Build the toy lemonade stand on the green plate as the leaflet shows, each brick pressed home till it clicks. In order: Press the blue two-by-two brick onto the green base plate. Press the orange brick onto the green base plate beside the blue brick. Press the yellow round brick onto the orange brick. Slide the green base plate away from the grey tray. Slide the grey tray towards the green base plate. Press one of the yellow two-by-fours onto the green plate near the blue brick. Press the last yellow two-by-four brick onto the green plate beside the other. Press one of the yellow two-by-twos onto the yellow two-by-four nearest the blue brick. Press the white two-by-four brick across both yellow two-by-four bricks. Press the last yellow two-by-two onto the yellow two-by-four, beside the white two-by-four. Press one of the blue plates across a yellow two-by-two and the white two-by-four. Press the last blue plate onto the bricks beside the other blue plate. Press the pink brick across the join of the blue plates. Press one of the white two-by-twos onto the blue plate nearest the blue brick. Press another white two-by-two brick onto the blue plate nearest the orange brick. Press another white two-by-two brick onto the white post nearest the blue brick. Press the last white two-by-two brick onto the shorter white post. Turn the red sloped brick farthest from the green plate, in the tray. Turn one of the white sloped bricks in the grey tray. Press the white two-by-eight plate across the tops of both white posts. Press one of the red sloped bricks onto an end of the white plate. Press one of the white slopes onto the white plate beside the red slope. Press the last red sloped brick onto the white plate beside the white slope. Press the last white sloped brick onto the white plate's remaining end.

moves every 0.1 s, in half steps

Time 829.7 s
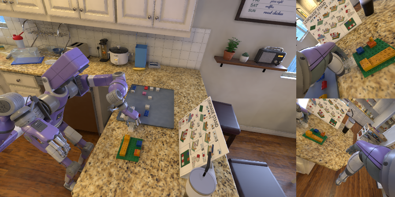C536 R417638350500600500596500472096t515488623i521606624m504606625r487607622e350643327 L488678418501600499401501515025t515473624i523433625m506433625r489457556e458640500

L474500404e495492405
L476500411
L478500422499500499500
L484504439
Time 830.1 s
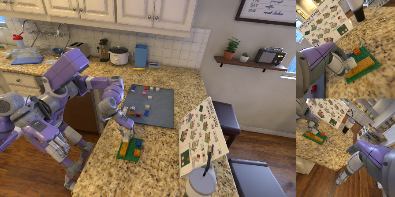C536 R417638349500600500596500472096t515488623i521606624m504606625r487607622e350643327 L483678399501600499401502515025t515473624i523433625m506433625r489457556e456639481

L487510456
L493510473
L497506489
hold
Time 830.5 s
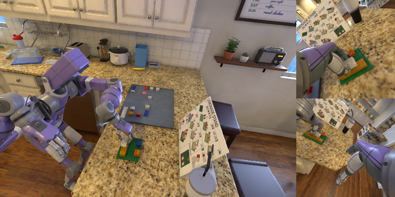C536 R417638350500600500596500472096t515488623i521606624m504606625r487607622e350643327 L481680394502600499401502515025t515473624i523433625m506433625r489457556e455640474

hold
hold
L500506503499498501500
L501514504497496503500
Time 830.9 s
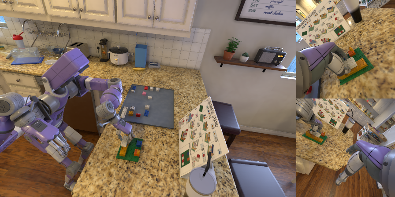C536 R417638350500600500596500472096t515488623i521606624m504606625r487607622e350643327 L481681395501600498401501514025t515473624i523433625m506433625r489457556e455641475

L501522504
L500528503
L500524500
L500516500
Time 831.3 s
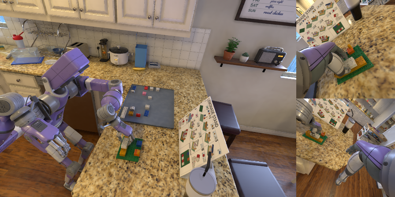C536 R417638350500600500596500472096t515488623i521606624m504606625r487607622e350643327 L481686395500600498401501514025t515473624i523433625m506433625r489457556e456644475

L500508500
L500506500e500498503
L500504500e500496503
Re496496501 Le499498501
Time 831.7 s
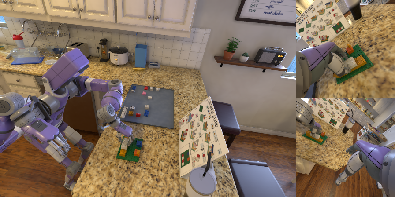C536 R417638350500600500596500472096t515488623i521606624m504606625r487607622e350643327 L481687395501600498401501514025t515473624i523433625m506433625r489457556e456644476

hold
hold
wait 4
L500502500
L497504500
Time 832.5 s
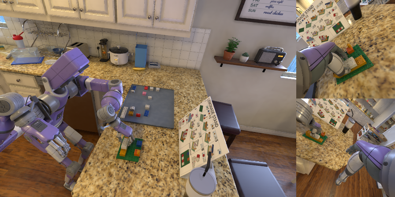C536 R417638350500600500596500472096t515488623i521606624m504606625r487607622e349642327 L481687395501600498401501514025t515473624i523433625m506433625r489457556e456644476

L499504501
hold
L501504501
L500506500
L500510500
L500516500
L500520500
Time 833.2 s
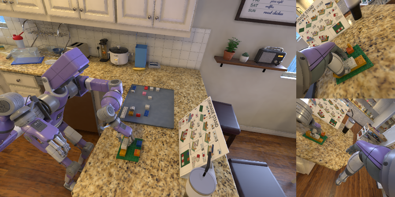C536 R417638350500600500596500472096t515488623i521606624m504606625r487607622e349642327 L481687395501600497401501514025t515473624i523433625m506433624r489457556e456644476

L500524500
L500530500
L500532500
L499528501
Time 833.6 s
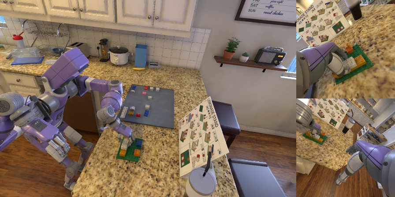C536 R417638350500600500596500472096t515488623i521606624m504606625r487607622e349642327 L481688395501600497401502514025t515473623i523433625m506433624r489457556e456645476

hold
hold
L500516500t502480494i499510497m500509497
L500506500t500499500i500501500m500501500
L500504500t500501500i500499500m500499500
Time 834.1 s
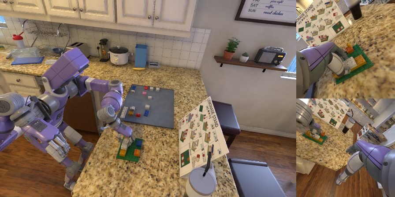C536 R417638350500600500596500472096t515488623i521606624m504606625r487607622e349642327 L481688395501600497401501514028t515475624i524432625m506432624r489457556e456645476

L500502500t500501500i500499500m500499500
L499500501t500501500i500498500m500498500
L499494501t500502500i500498500m500498500
L500482500t500507500i500494500m500494500r500502504
